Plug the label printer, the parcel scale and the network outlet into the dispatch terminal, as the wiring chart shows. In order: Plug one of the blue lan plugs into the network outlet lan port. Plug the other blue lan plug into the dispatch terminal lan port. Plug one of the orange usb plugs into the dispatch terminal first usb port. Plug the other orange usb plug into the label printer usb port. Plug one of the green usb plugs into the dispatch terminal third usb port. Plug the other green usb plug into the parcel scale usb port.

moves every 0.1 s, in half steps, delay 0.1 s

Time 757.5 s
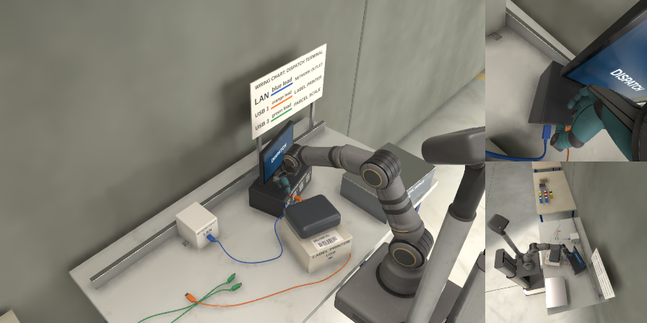C540 R523774531513597480458523588020t513517590i514562591m505536562e583695467

B490552501
B488559501
B487564500
B486568500
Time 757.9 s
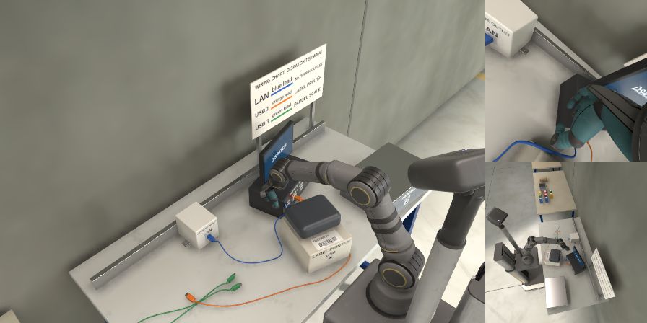C540 R512774514513597480458523588020t513517590i514562591m505536562e574695453

B486571500
B486573501
B486573501
B486571501
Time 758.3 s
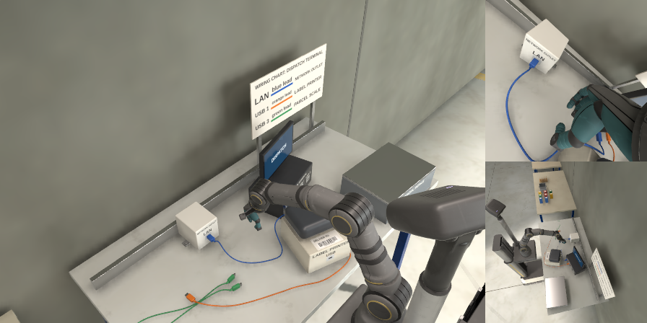C540 R493774487513597480458523588020t513517590i514562591m505536562e553695423

B486567500
B487561500
B489555500
B491548501
